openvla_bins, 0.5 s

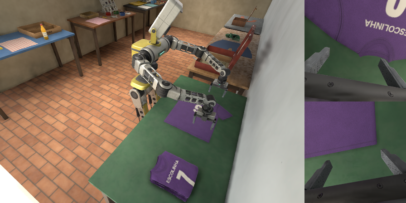R 345 159 1088, -2 78 63, 88 31 -36, 110. L 558 -73 1382, -6 74 67, -85 -38 35, 110. Base. Camera 1752, 5 -74 -67

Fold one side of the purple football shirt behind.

122 133 136 138 130 138 255 128 128 128 128 128 128 255 128 128 128
